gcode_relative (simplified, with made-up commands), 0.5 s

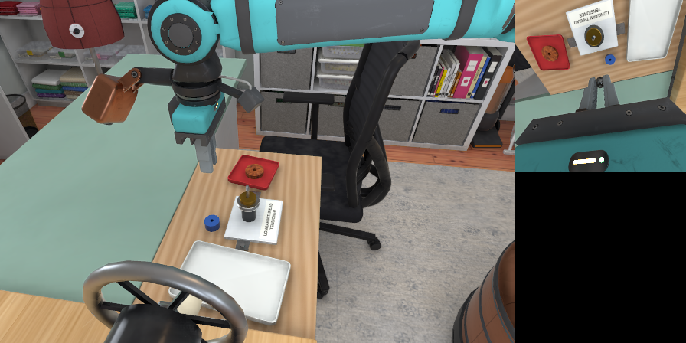R 887 429 882, 0 0 -100, -35 94 0, 13. Camera 587 770 1242, 39 -65 -65, -87 -50 -2

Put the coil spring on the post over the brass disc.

G91 G1 X-50.1 Y-15.8 Z-20.8 A0.0 B0.0 C0.0 S10.3
